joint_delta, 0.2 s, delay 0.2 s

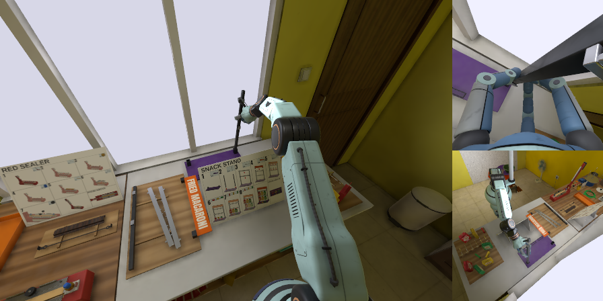R joints 20 56 48 43 32 38, 826 -207 1078, 75 10 -65, 8 -100 -5, 8, tips 0 -21 146, 3 6 144, -7 6 143. Torso joints 318. Base. Camera 48 180 1578, 70 -26 -66, -35 -94 0

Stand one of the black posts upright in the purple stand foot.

R482510475429498559492t500516492i487486488m512492492
